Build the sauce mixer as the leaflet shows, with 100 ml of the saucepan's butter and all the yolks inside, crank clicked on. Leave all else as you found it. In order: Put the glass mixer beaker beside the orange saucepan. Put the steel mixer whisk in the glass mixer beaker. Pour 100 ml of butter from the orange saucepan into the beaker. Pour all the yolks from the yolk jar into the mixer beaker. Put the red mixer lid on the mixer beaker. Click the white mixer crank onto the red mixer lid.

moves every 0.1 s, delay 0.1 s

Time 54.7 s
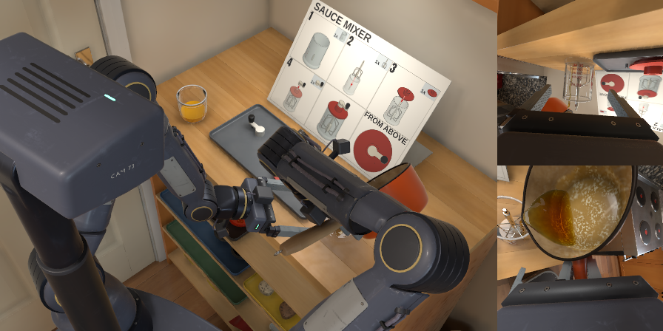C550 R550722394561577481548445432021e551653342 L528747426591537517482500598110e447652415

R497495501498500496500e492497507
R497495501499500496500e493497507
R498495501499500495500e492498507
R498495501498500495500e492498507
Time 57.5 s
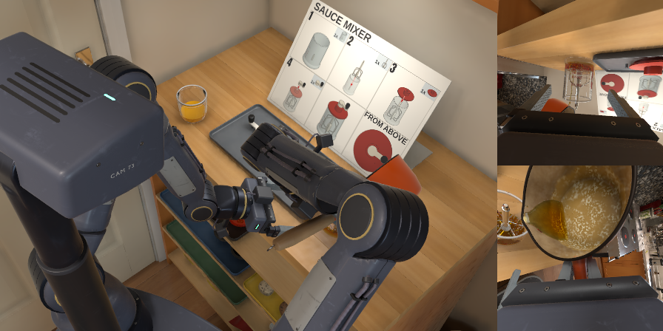C550 R548721396570565471540430441021e541650350 L528747426591537517482500598110e448652415

Re493498502
R498496500500500497500e492497503
R497496500499500497500e492498504
R497496501499500496500e491499506
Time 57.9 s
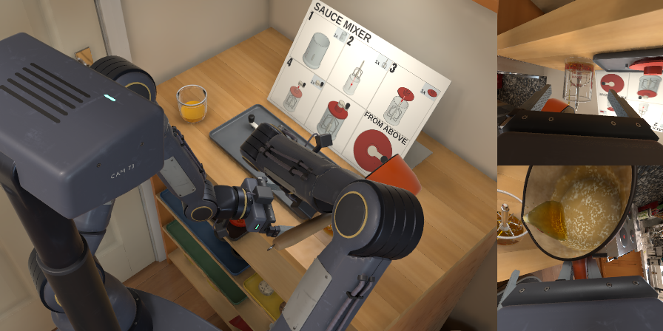C550 R548721396571564470539429442021e539649351 L528747426591537517482500598110e448652415

R498495501499500496500e491499506
R498495501499500496500e491498505
R498496500499500497500e492498504
R498496500500500497500e492498503
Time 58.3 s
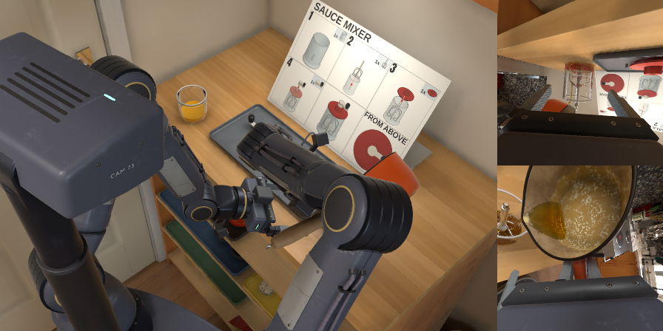C550 R547720396573560468537425445021e535648353 L528747426591537517482500598110e447652415

Re493498501
R499496500
hold
hold
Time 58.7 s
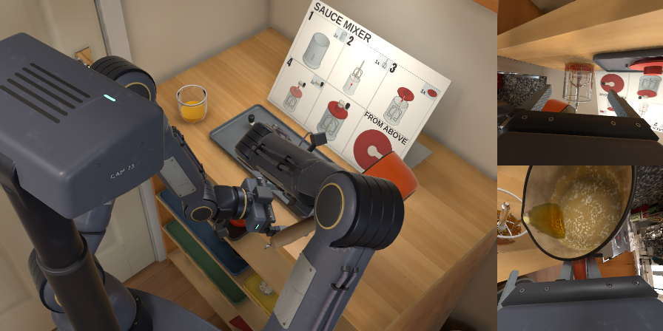C550 R547720396573560467537425445021e534648353 L528747426591537517482500598110e447652415

hold
hold
hold
hold
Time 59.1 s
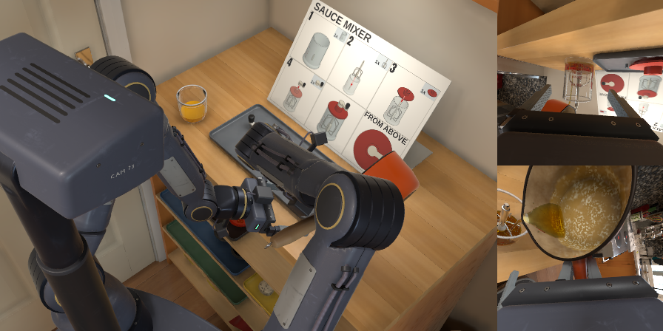C550 R547720396573560467537425445021e534648353 L528747426591537517482500598110e447652415

hold
hold
R499497499502500500500
R500498498504500501500
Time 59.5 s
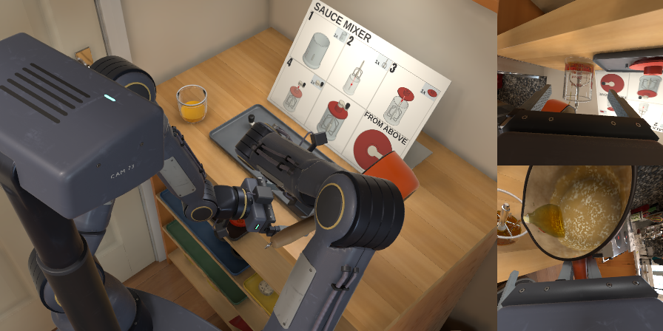C550 R547720396573560467537425445021e534648353 L528747426591537517482500598110e447652415

R501498496508500503500
R502499495510500506500
R502499495512500507500
R502499496512500507500
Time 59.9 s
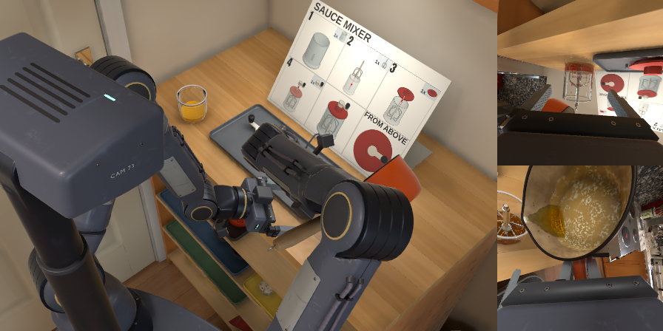C550 R549721395567570474544435438021e536645344 L528747426591537517482500598110e447652415

R502498497510500505500
R501497498508500504500
R499497498
R499496499502501499500
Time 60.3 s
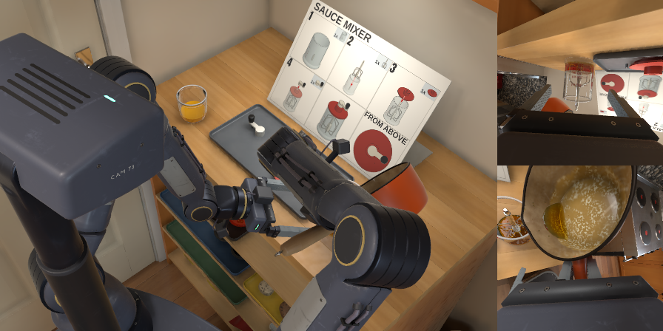C550 R550722394559579484550448430021e538643336 L528747426591537517482500598110e447652415

hold
hold
hold
hold
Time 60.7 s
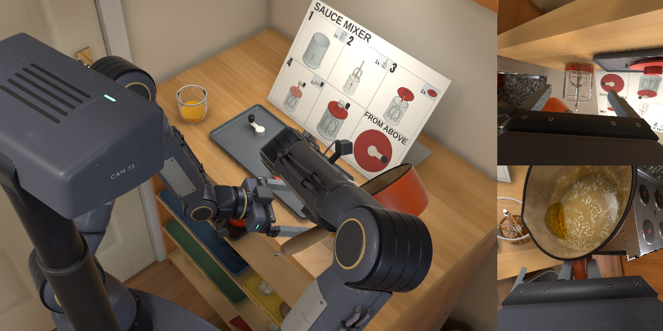C550 R550722394559579483549448430021e538643336 L528747426591537517482500598110e447652415

hold
hold
hold
hold
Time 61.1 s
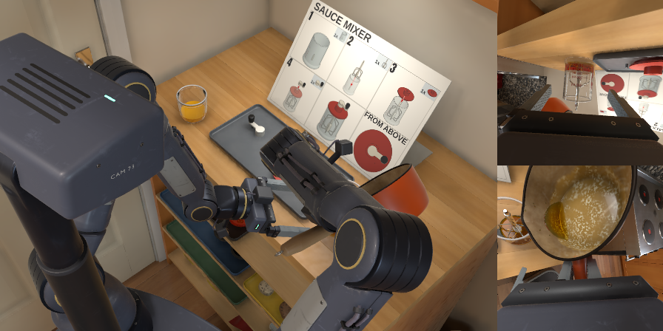C550 R550722394559579483549448430021e538643336 L528747426591537517482500598110e447652415

hold
hold
R499496499503499500500
R500497498506499502500
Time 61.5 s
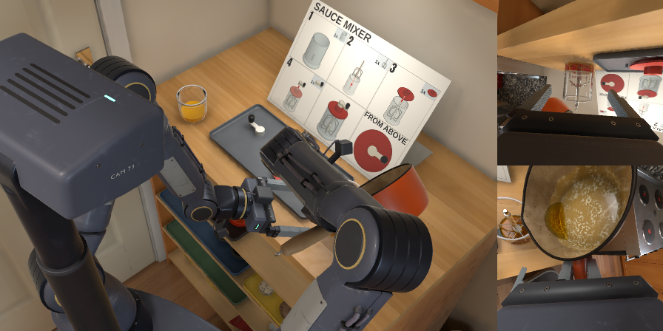C550 R550722394559579484549449430021e538643335 L528747426591537517482500598110e447652415

R501498497509500504500
R502499496511501506500
R503499495514501509500
R503499493516500511500
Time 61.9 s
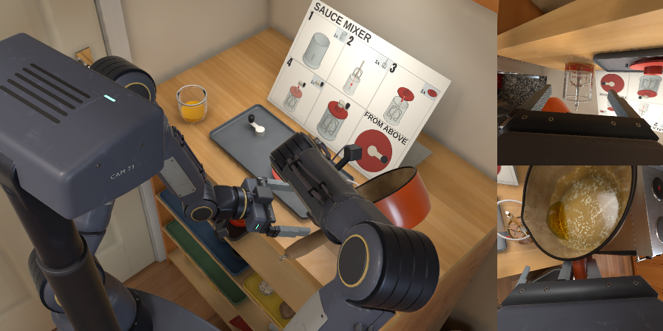C550 R551723393550586494554464424021e537641324 L528747426591537517482500598110e447652415

R503498493517500511500
R503498494517501511500
R503497495517501511500
R502497496517500511500
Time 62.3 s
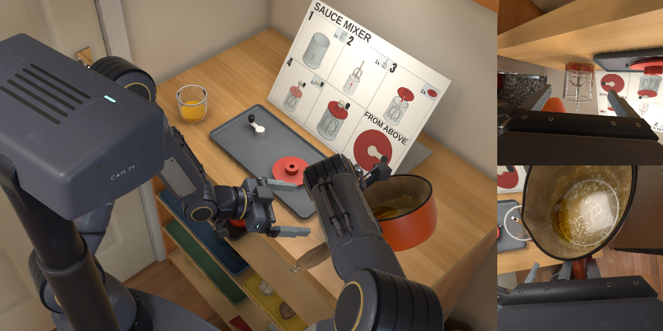C550 R553725390531594516559494419021e532639307 L528747426591537517482500598110e447652415

R501496496517500511500
R501496498517501511500
R503497501515501510500
R506500505514501509500
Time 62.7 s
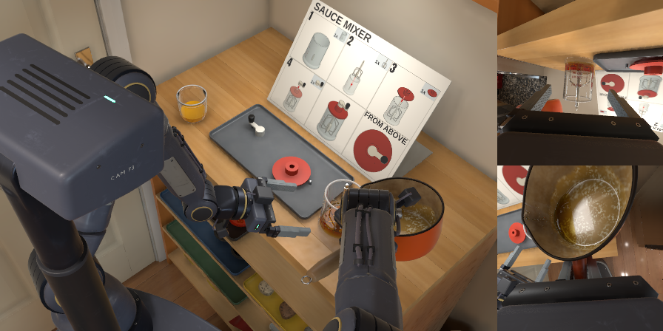C550 R553725389512592538557525422021e526639298 L528747426591537517482500598110e447652415

R513504513511502506500
R520507520508502504500
R527511529505502501500
R532514534503503499500
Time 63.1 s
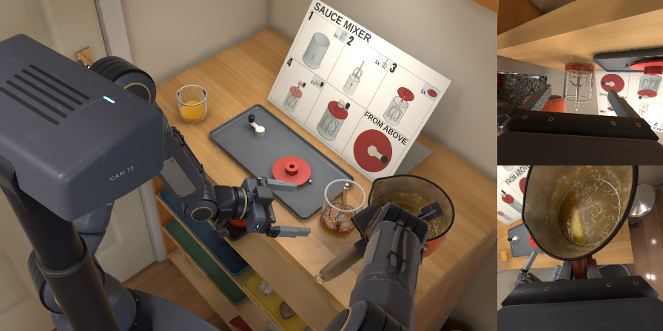C550 R560729396503587550552541425021e533640307 L528747426591537517482500598110e447652415

R534515537502503498500
R534515537502503498500
R532516535
R530517532501502498500
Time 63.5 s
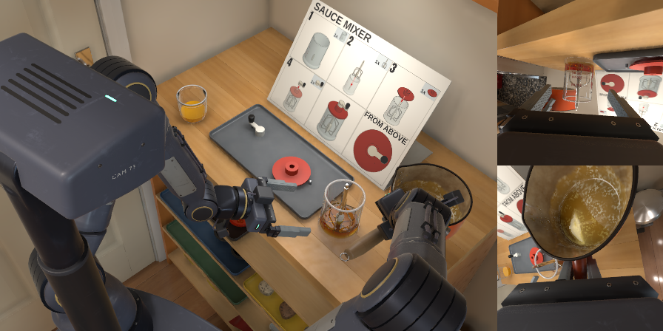C550 R575738412504586551548542423021e548646324 L529747426591537517482500598110e447652415

R524520526501502498500
R517523519
R508524510
R502524504
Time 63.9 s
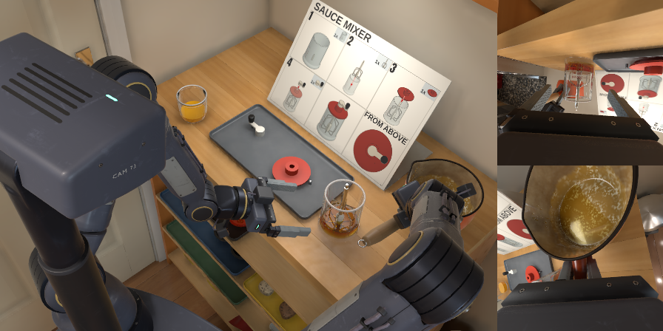C550 R585750423505586550547542423021e556654335 L529747426591537517482500598110e447652415

R498521501
R498516500500500499500
R498509500500499499500
R499504500500499499500
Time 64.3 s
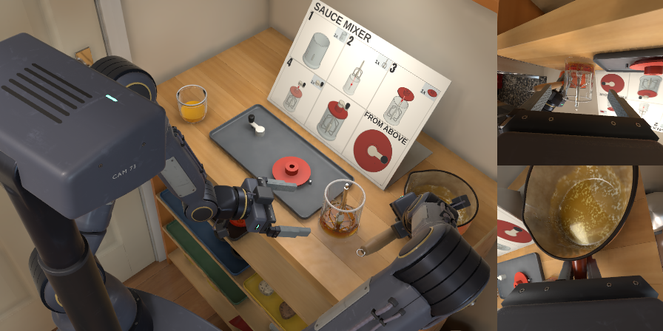C550 R585760423505587550547542422021e560658338 L528747426591537517482500598110e447652415

R498500500
R498501500499500501529
hold
hold
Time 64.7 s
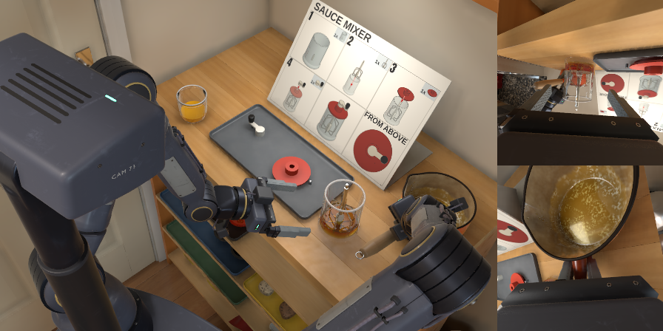C550 R585761424504587550547542422021e561659339 L528747426591537517482500598110e447652415

hold
hold
hold
hold
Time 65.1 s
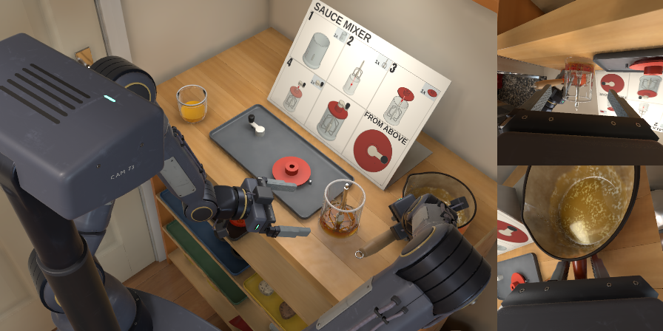C550 R585761424504587549547542422050e561659339 L528747426591537517482500598110e447652415

hold
hold
hold
hold
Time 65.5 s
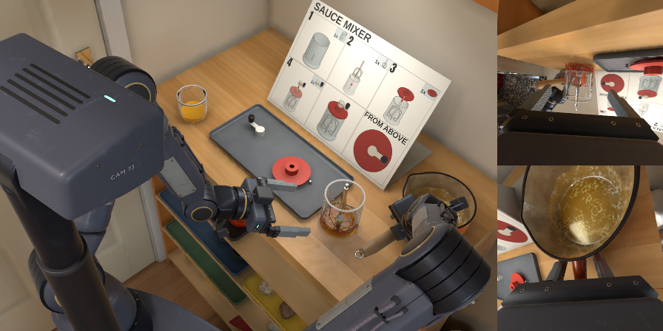C550 R585761424504587549547542422050e561659339 L528747426591537517482500598110e447652415

hold
hold
hold
hold
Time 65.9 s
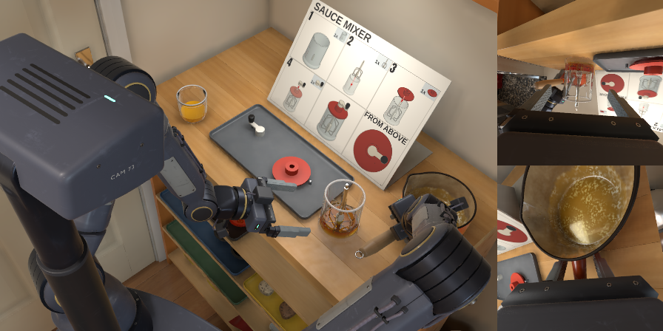C550 R585761424504587549547542422050e561659339 L528747426591537517482500598110e447652415

R499495497 L496495503500499500500
R499490494 L491489508499497501500
R498482490 L485483515499494502500
R497475486 L479479522498492503500
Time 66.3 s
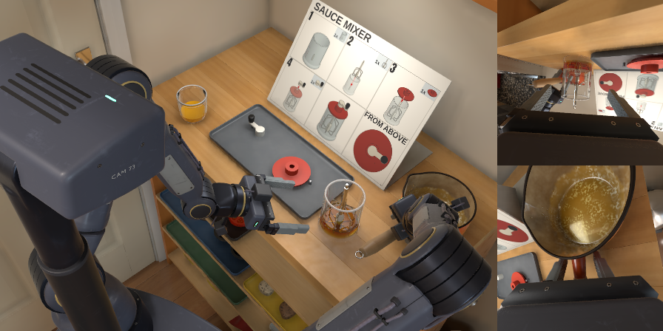C550 R585759422504587549547542422050e559657336 L526744429590538519479501598110e442648413

R496472483501501502500 L473478529498490503500
R494472483502503504500 L467481535498488503500
R493476484503507508500 L464489538497488504500
R491479486504509511500 L461495541497487504500
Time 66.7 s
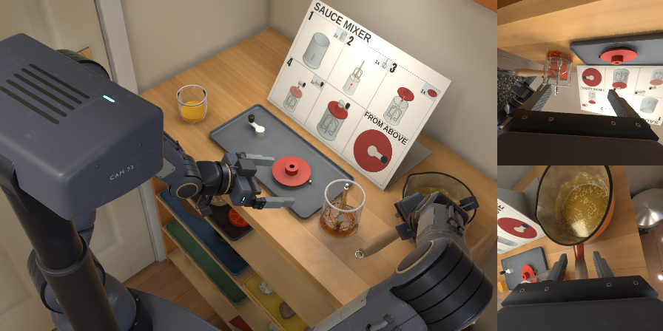C550 R583747415502586551542545422050e555651326 L514736442584543532463502593110e426643409

R490485487505511514500 L461499542498487504500
R489487488506513516523 L460500543498487504500
R489489488506513516500 L460500542497488504500
R489489488505513516540 L459500542497488504500
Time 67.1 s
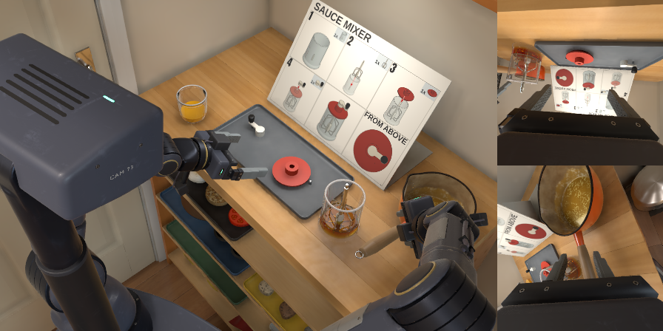C550 R579741410494581558517558420050e553649317 L497736461574550545447503584110e416642408

R488491488505514517540 L459500542497487504500
R488493488505514518540 L460500542498487504500
R488495487505514518536 L459500542498488504500e493502503
R488496486505514518500 L458501542497487504500e493503505
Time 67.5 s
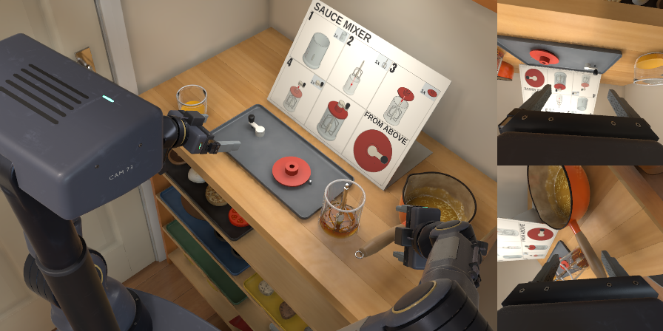C550 R575738405487574566485564425090e550648311 L480736479562556555432503573110e411643409

R487498486505514518500 L458501541497487504500
R488498486505515518500 L460502541498488504500
R489499486504515518500 L464505540498489504500
R489499486504515518500 L472510536498490503500
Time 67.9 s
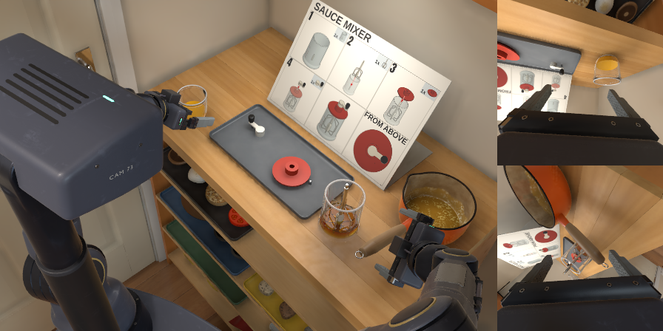C550 R570737399484565574452560437110e548646306 L463738497548562563420501559110e407646414

R489500486504516518500 L482516531499492502500
R489501486504516519500 L492521525499495501500
R490502487504516519500 L500519518500498501500
R490504487504516519500 L503517512
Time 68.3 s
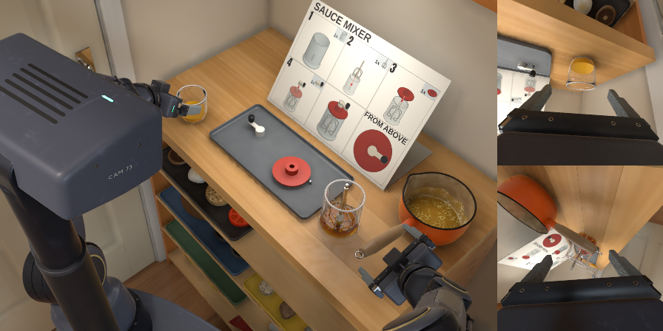C550 R565737393485556582424546455110e544645303 L456746510540564566414501551110e411652423

R490506491504515520500 L504510506
R490509496504514520500 L501504502
R491512503504511520500 L500500500
R492514510505507520500
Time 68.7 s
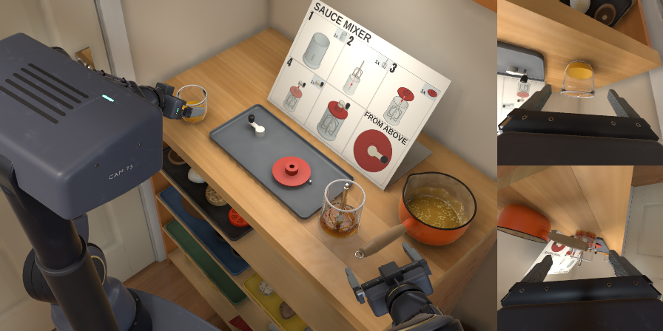C550 R561741391489547587406522476110e549648302 L458749512539564566414500551110e414653425

R494514513505504517500
R495512512504502513500
R496507508503500507500
R498503504502500503500
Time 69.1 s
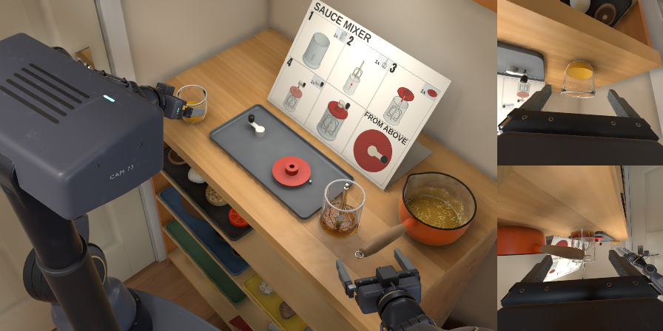C550 R559747396484538591402501482110e561657303 L458750512539564566414500551110e414653425

hold
hold
hold
hold
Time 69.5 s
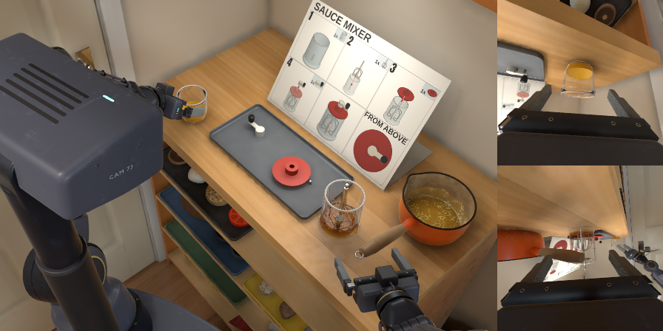C550 R559747397484537591402500482110e562658303 L458750512539564566414500551110e414653425

hold
L501502502
L504505505
L507510510
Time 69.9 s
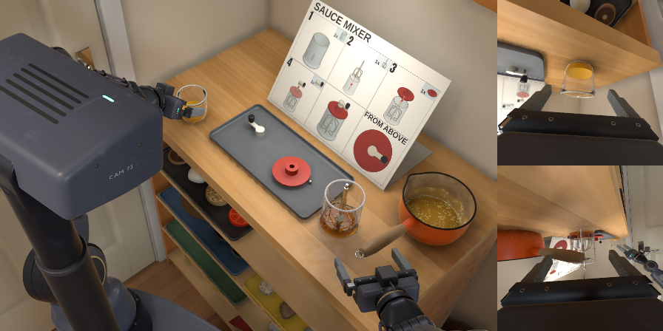C550 R559747397484537591402500482110e562658303 L458750513539564566414500551110e415655427

L510513514
L511516516
L511516516
L508513513
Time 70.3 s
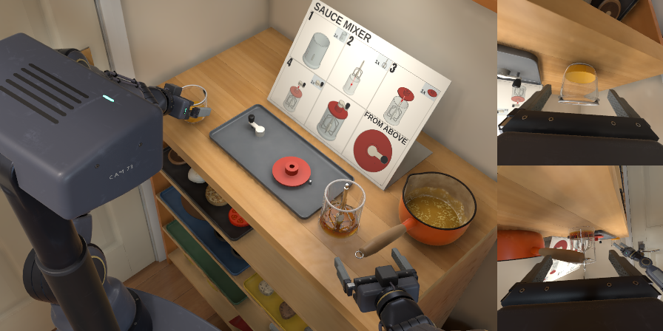C550 R559747397484537591402500482110e562658303 L463757520539564566414500551110e420661434

L506509510
L504506506
L502503503
hold
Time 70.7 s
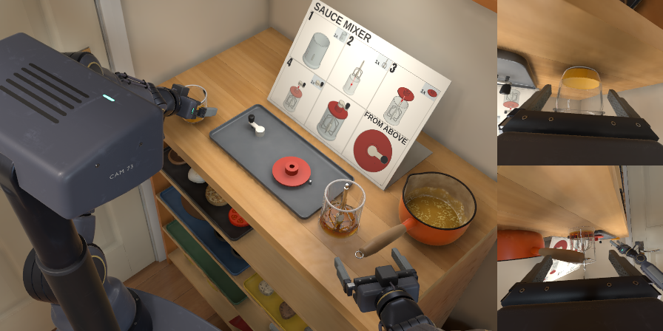C550 R559747397484537591402500482110e562658303 L465761524539564566414500551110e422665437

L500499500
L500499499500500500460
L500499499500500500460
L499499499500500500460
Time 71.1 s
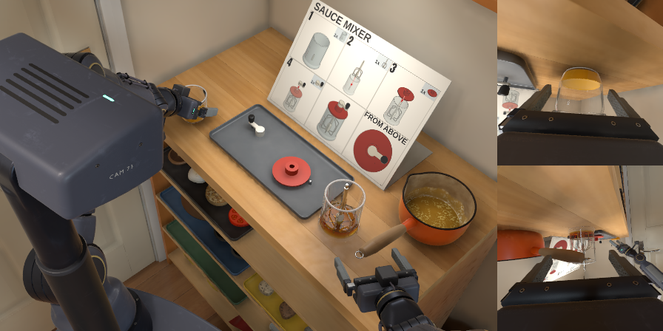C550 R559747397484537591402500482110e562658303 L466761524539564566414500551110e422665437

hold
hold
L500499499500500500460
L500499499500500500460
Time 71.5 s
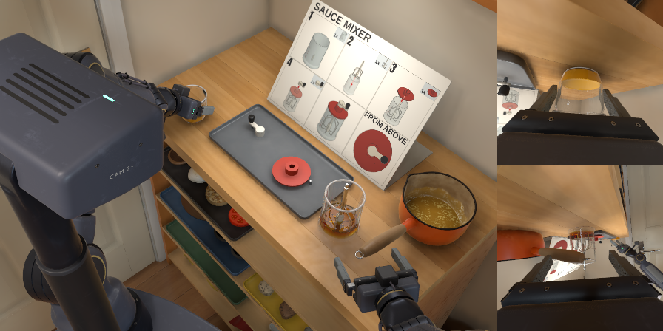C550 R559747397484537591402500482110e562658303 L465761524539564566414500551076e422665437

L499499499500500500490
L499499499500500499490
L499497499500500500490
L500494499500500500500
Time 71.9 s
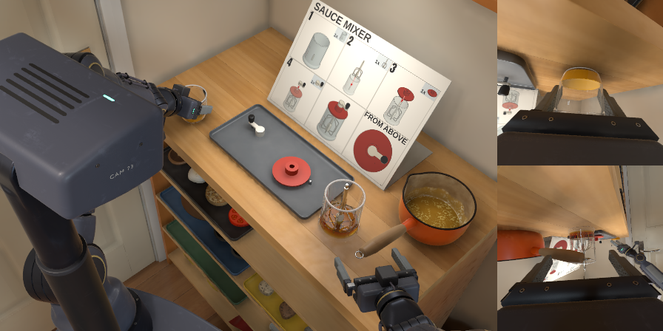C550 R559747397484537591402500482110e562658303 L465761524539564566414500551076e421665437

L500488500
L499483500
L499477499
L500473499
